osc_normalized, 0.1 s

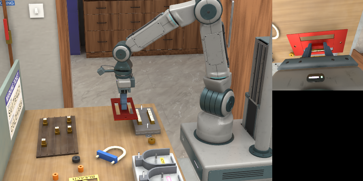R 428 -68 94, 0 -1 -100, -1 -100 1, 40. Base. Camera 578 1313 737, -13 -91 -39, -99 14 0

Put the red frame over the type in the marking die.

[-0.117, -0.007, -0.012, 0.000, 0.000, 0.000, 0.46, 0.000, 0.000, 0.000]
